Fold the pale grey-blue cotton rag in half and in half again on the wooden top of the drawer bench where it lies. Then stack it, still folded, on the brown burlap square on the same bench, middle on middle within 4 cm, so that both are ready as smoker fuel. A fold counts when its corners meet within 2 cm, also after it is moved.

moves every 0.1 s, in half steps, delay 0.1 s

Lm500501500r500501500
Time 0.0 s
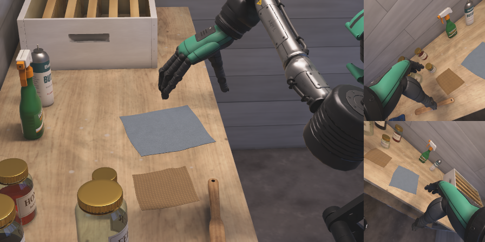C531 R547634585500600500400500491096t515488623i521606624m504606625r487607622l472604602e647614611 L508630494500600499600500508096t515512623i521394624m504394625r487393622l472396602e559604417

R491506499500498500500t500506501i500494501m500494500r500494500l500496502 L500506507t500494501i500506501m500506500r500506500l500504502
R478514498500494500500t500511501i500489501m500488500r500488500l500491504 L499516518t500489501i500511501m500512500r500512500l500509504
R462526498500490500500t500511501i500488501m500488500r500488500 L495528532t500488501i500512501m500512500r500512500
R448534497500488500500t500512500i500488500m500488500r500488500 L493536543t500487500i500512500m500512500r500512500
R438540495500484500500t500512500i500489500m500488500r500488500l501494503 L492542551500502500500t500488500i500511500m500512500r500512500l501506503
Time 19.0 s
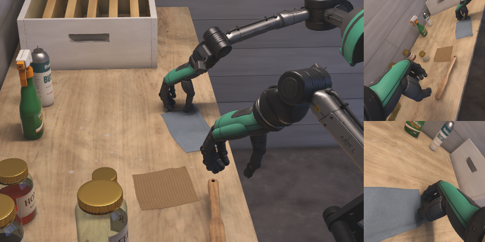C531 R502691583504600499404504529027t515526624i521567625m504568625r488569621l472571609e599633616 L524643446500600500582500443032t515477624i521429625m504429625r488429622l473427609e593627370

hold
R503508499501500498500
R503508499502500501500
Ri501503501
R502506501
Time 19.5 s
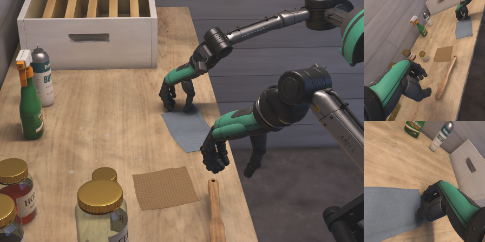C531 R502691583502600499404502529027t515526624i521567625m504568626r488569621l472571609e600633617 L524643446500600500582500443032t515477624i521429625m504429625r488429622l473427609e593627370

hold
hold
hold
hold
Ri500503501
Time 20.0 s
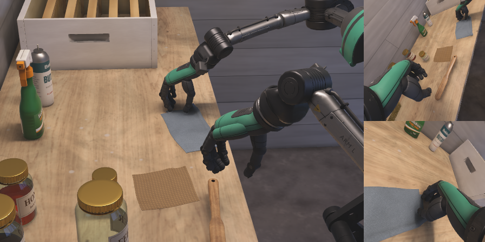C531 R502691583502600499404502529027t515526624i521567625m504568626r488569621l472571609e600633617 L524643446500600500582500443032t515477624i521429625m504429625r488429622l473427609e593627370

R503508499502500501500
Ri500504501
R502508501500498500500
hold
R500508500i500504500
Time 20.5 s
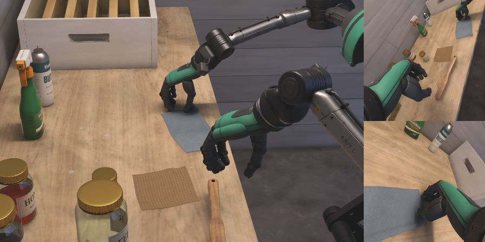C531 R502691583501600500404501528027t515526624i521568626m504568626r488569621l472571609e600632617 L525643446500600500582500443032t515477624i521429625m504429625r488429622l473427609e593627370

hold
hold
hold
R502506501t500496501i500506501m500502500r500503500l501503500
R503506502500494500500
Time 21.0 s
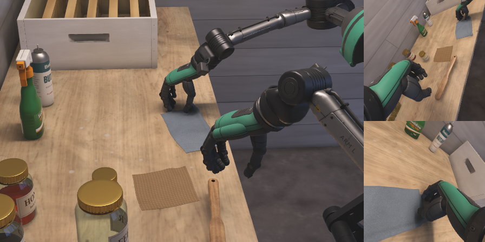C531 R502691583501600500404501528028t515526624i521569625m504569626r488569621l472571609e600632617 L524643446500600500582500443032t515477624i521429625m504429625r488429622l473427609e593627370

R503506502500490500500t500494501i501507501m500503500r500503500l500503500
R505508503500488500500t500493500i501506500r500502500
R505508503498490499500t500491500i501507500m500503500r500503500l500503500
R505506503499490497500t499491500i500507500r500502500
R505506503501488498500t499490500i500507500m500503500r500503500l500503500
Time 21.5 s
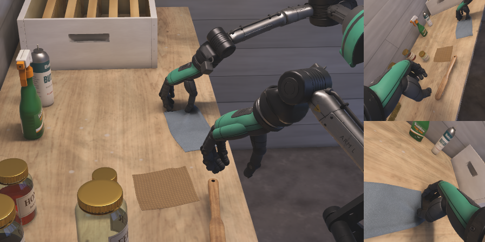C531 R503691583501600500402501520039t516520624i521574625m504573626r488574622l473576609e602630617 L524643446500600500582500443032t515477624i521429625m504429625r488429622l473427609e593627370

R503506502500488500500t499493500i500506500
R503506502500490500500i500506500m500502500
R503506502501490498500
R505506503501490498500t499499500i500503500m500499500r500498500l500499500
R502506504t500506499i500498500m500498499r500495500l500495500
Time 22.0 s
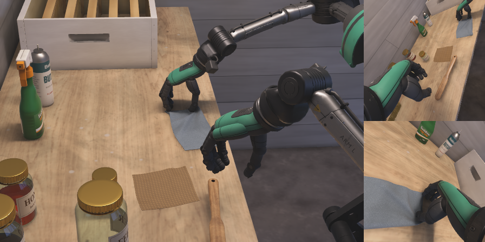C531 R504691584501600500401501510046t516515624i521578625m504575625r488575622l472577609e604628618 L524643446500600500582500443032t515477624i521429625m504429625r488429622l473427609e593627370

Rt500513499i500494500m500496499
Rt501519497i500490499m500495499
Rr500498500
Rt500506499i500494500m500496500r500496500l500497500
Rt499498501r500495500l500495500
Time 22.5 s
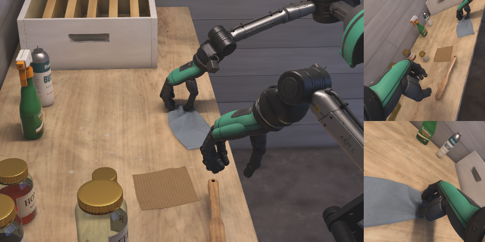C531 R504691584501600500400501510020t516534621i521569624m504569624r488569622l472572610e604628618 L524643446500600500582500443032t515477624i521429625m504429625r488429622l473427609e593627370

Rt499495502i500500501
R503506499m500498500r500497500l500496500
Rt500497501r500497500
Rl500498500
R500500500500500500500t500497501m500500501
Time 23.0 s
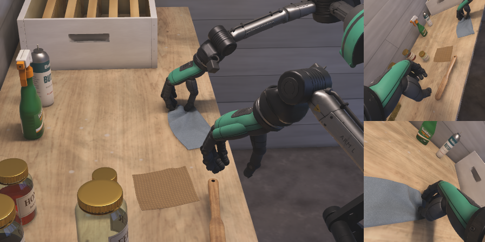C531 R504691584500600500400500510023t516530623i521569625m504566624r488564622l472566610e604628618 L524643446500600500582500443032t515477624i521429625m504429625r488429622l473427609e593627370

Rl500499500
R501496503499500497500t500497501r500499500
R501490503i500499500m500499500l500499500
R499480502r500499500l500499500
R496468502t500498500m500502500r500502500l500501500
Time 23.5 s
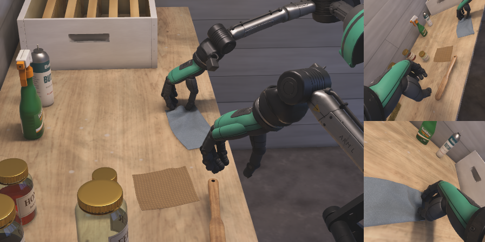C531 R504689584502600500400502510026t515527624i521569625m504566625r488562621l472565610e604627618 L524643446500600500582500443032t515477624i521429625m504429625r488429622l473427609e593627370

R495458504t500493500i500505500m500508500r500512500l501510500
R496454507t500492500i500507500m500509500r500512500
R497456505r500510500l500510500
R498474503r500504500
hold
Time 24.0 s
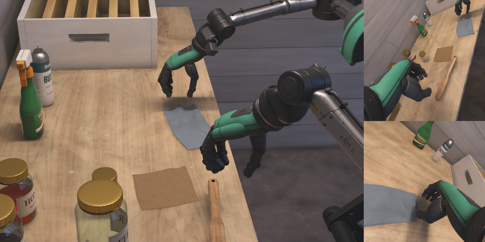C531 R503680585502600500400501510041t515519624i521575625m504575625r488575622l472577610e604626618 L524643446500600500582500443032t515477624i521429625m504429625r488429622l473427609e593627370

hold
hold
R500496496499488502500t500505500i500497500m500496500r500496500l500498500
R503492490499472502500i500496500r500495500l500497500
R505488487500458500500m500496500
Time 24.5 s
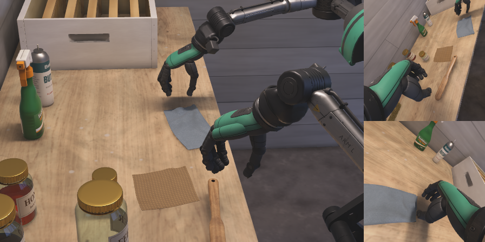C531 R503679585501600500400501501036t515522624i521573625m504572625r488573622l472576610e605625618 L524643446500600500582500443032t515477624i521429625m504429625r488429622l473427609e593627370

R506486483500448500500t500503500i500499500m500499500l500497500
R508484479500440500500t500509498i500497499m500498499
R509486477500434500500t500501500i500500501m500499500
R508486475498432499500t500498500i500499500
R508488475498432499500i500500501m500501501
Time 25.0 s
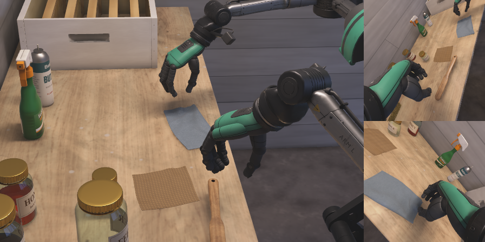C531 R505676579501600501413501450029t515526624i521571625m504570625r488571622l472573610e604626618 L524643446500600500582500443032t515477624i521429625m504429625r488429622l473427609e593627370

R508488475499432502500
R509492473500432500500
R510492471500432500500
R510492471498432499500
R509494473498432499500
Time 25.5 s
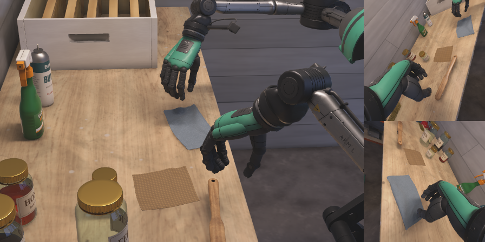C531 R507673572500600500457500410032t515524624i521570626m504571626r488571622l472573610e595635615 L524643446500600500582500443032t515477624i521429625m504429625r488429622l473427609e593627370

R509496473500432500500
R510500471500432500500e443526470
R510502471500434500500
R510504476500440500500
R508506479500448500500
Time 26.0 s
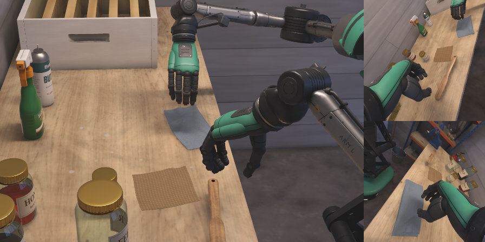C531 R510673566499600500514500401032t515524624i521570626m504571626r488571622l472573610e581642608 L524643446500600500582500443032t515477624i521429625m504429625r488429622l473427609e593627370

R507508485500458500500
R503508490500468500500
hold
R501502498501494498500
hold
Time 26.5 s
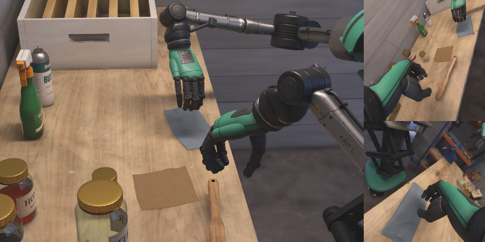C531 R511675564500600500537500407032t515524624i521570626m504571626r488571622l472573610e576644604 L524643446500600500582500443032t515477624i521429625m504429625r488429622l473427609e593627370

hold
R501502503
R502522504
R503546507
R503560507
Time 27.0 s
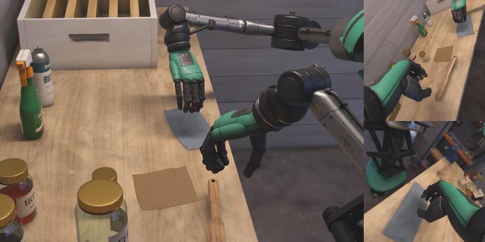C531 R511679564500600500537500407032t515524624i521570626m504571626r488571622l472573610e577645604 L524643446500600500582500443032t515477624i521429625m504429625r488429622l473427609e593627370

R502562504
R502552501502498501500
R502534501
R502518501
R502510501
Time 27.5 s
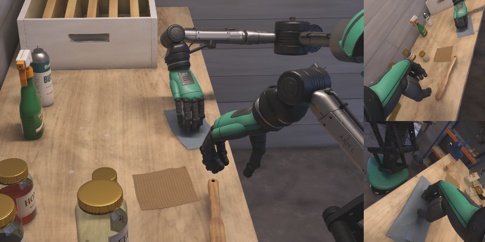C531 R511690565500600501538501407032t515524624i521570626m504571626r488571622l472573610e578648604 L524643446500600500582500443032t515477624i521429625m504429625r488429622l473427609e593627370

R502506501
R500506500
hold
hold
Ri500501500
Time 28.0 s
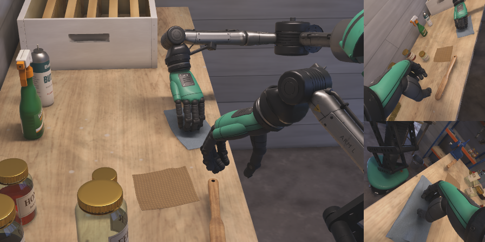C531 R511691565500600500538500407031t515524624i521570626m504570625r488571622l472573610e578649604 L524643446500600500582500443032t515477624i521429625m504429625r488429622l473427609e593627370

Rm500501500
R502506501
hold
Rt500502500i500498500m500498500r500497500l500498500
Rt500504500i500496500m500496500r500495500l500496500
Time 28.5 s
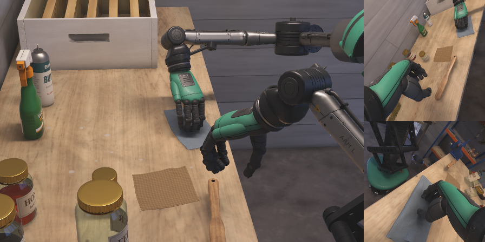C531 R511691565500600500538500407031t515524624i521570625m504570625r488570622l472572610e579649604 L524643446500600500582500443032t515477624i521429625m504429625r488429622l473427609e593627370

R499504502499500497500m500496500r500495500l500495500
Rt500503500i500495500m500496500r500495500l500494499
R499506502t500503500i500495500m500496500r500495500l500494499
Rt500503500i500495500m500496500r500495500l500494500
Rt499503500i500495500m500496500r500495500l500495500
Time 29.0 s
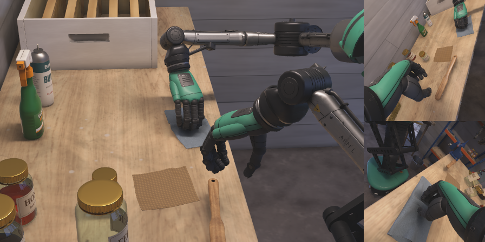C531 R511691565501600500538499407020t515528624i521563625m504563625r488562622l472563609e578649603 L524643446500600500582500443032t515477624i521429625m504429625r488429622l473427609e593627370

R502504501t500504500i500495500m500496500r500495500l500495500
Rt500504500i500495500m500496500r500495500l500495500
R501506503t500504500i500495500m500496500r500495500l501495500
Rt500504500i500494500m500496500r500495500l501495500
Rt500504500i500494500m500496500r500495500l500495500
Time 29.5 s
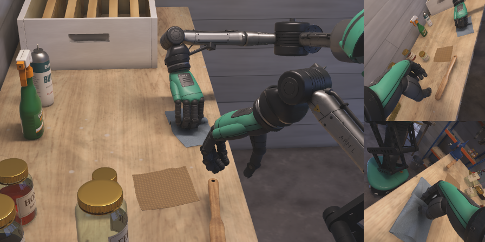C531 R511691565500600500538499407009t515533624i521556626m504557625r488554622l473556609e578649603 L524643446500600500582500443032t515477624i521429625m504429625r488429622l473427609e593627370

Rt500505500i500494499m500496500r500495500l500495500
R499506502t500505500i500494499m500496500r500495500l500495500
Rt500505500i500494499m500496500r500496500
Rt500506500m500495500
Rt500502499i500498499m500495500
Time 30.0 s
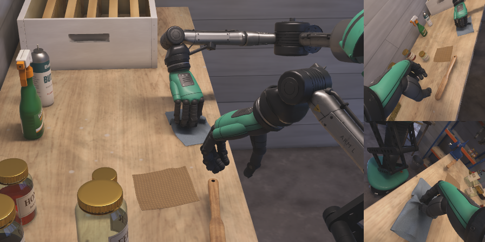C531 R511691565500600500538500407001t515536625i521552626m504552626r488547622l472549609e578649603 L524643446500600500582500443032t515477624i521429625m504429625r488429622l473427609e593627370

R500506500m500494499
R499506502500500500500t501514496i499491497m500497498
Rt502524492i499487495m500496497
Rt503531487i498483493m501494496
Rm501493496
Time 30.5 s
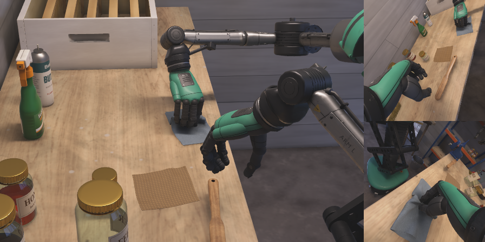C531 R511691565500600500538500407000t516538625i523552626m504551625r488547622l472549609e578649603 L524643446500600500582500443032t515477624i521429625m504429625r488429622l473427609e593627370

hold
R500500500
R500492500
R500480500
R500458500
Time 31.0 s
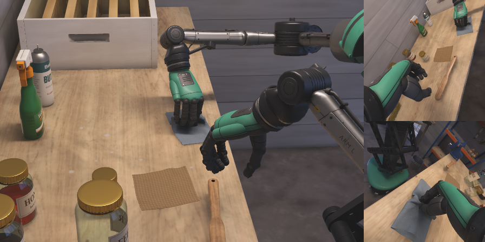C531 R511689565500600500538500407000t516538625i523551626m504551625r488547622l472549609e578648603 L524643446500600500582500443032t515477624i521429625m504429625r488429622l473427609e593627370

R498438499
R488426497510506503500
R475422495524514507500
R460426492538526511500
R443436489547536512500
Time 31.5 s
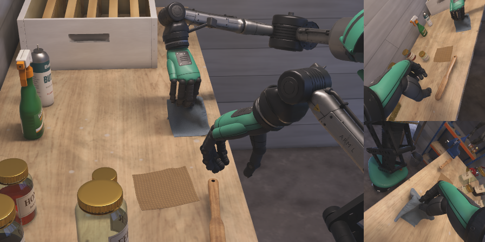C531 R506672565497599515528515405000t515538625i523551626m504551625r488547622l472549609e573643602 L524643446500600500582500443032t515477624i521429625m504429625r488429622l473427609e593627370

R438454491551538512500
R442472491555532510500
R460488492543522507500
R481494496521510503500
hold
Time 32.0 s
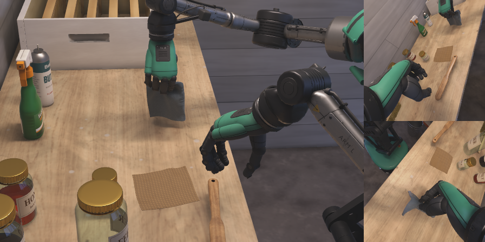C531 R495664564498587550504550413000t515539625i523551626m504551625r488547622l472549609e562638593 L524643446500600500582500443032t515477624i521429625m504429625r488429622l473427609e593627370

hold
hold
R501500498500500500500
hold
hold
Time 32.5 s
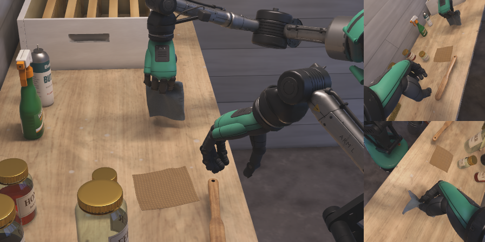C531 R495664564498587550504550414000t515539625i523551626m504551625r488547622l472549609e562638593 L524643446500600500582500443032t515477624i521429625m504429625r488429622l473427609e593627370

hold
hold
R500500500
hold
hold
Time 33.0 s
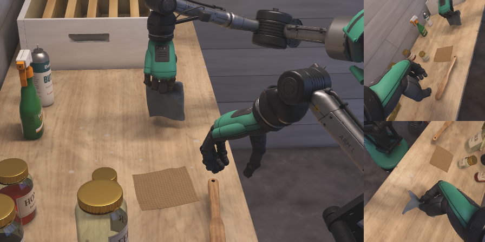C531 R495664564498587550504550413000t515539625i523551626m504551625r488547622l472549609e562638593 L524643446500600500582500443032t515477624i521429625m504429625r488429622l473427609e593627370

R500508493516500500500e495486497
R500516484529500501500e489482491
R501526475524500503500e488492488
R502534466
R501542459493500500500
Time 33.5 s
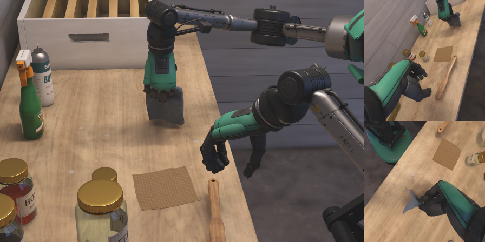C531 R495669560497579562503562422000t515539625i523551626m504551625r488547622l472549609e560637591 L524643446500600500582500443032t515477624i521429625m504429625r488429622l473427609e593627370

R501544452482500499500
R501544444473500498500
R502542443466500498500
R501540444459500499500
R500538449456500499500
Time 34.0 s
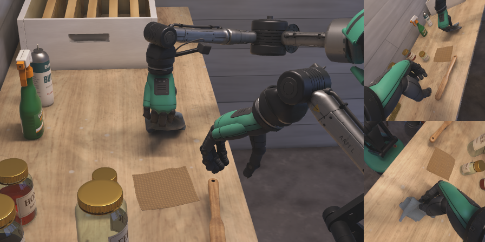C531 R495681545499591541504541409000t515539625i523551626m504551625r488547622l472549609e561644589 L524643446500600500582500443032t515477624i521429625m504429625r488429622l473427609e593627370

R501536456461502500500t503528488
R502532462468502499500
R501526468475500499500
R501520475482500499500
R499510486490500501500t502520492i497490496m500497498r500504500l499503500
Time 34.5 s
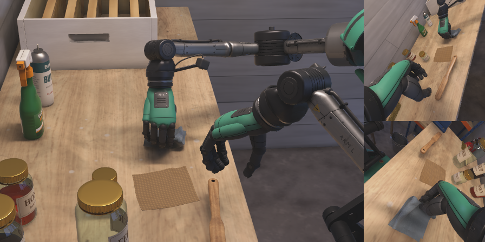C531 R495688535500599516504516401000t515539625i523551626m504551626r488547622l472549609e563650589 L524643446500600500582500443032t515477624i521429625m504429625r488429622l473427609e593627370

R501504494t501505497i498501499m500505499r500506499l500507500
Rt500494500i499510500m500510500r500511500l499514501
Rt501492500i500511500m501509500r500507500l500510500
Rt501490501i500510499m501507500r500509500
Rt500496500i500503499m500502500r500506500l501503499
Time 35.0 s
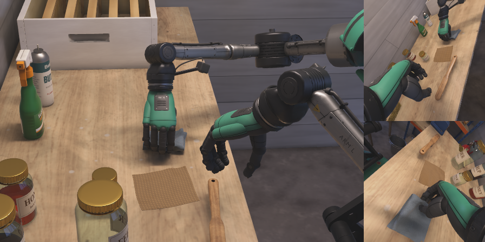C531 R495689534499599514504514401015t515533624i521562626m504562625r488558621l472562609e564651589 L524643446500600500582500443032t515477624i521429625m504429625r488429622l473427609e593627370

hold
Rl500502500
hold
hold
hold
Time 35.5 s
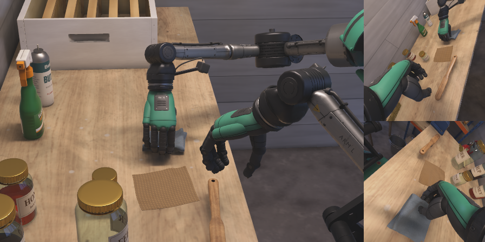C531 R495689534499599514504514401016t515531624i521562625m504562625r488562621l472564609e564651589 L524643446500600500582500443032t515477624i521429625m504429625r488429622l473427609e593627370

Rt500505500i500497500m500495500r500495500l500495500
hold
Ri500496500m500495500r500495500l500495500
Rt500504500i500496500m500495500r500495500l500495500
Rt500504500i500496500m500495500r500495500l500495500
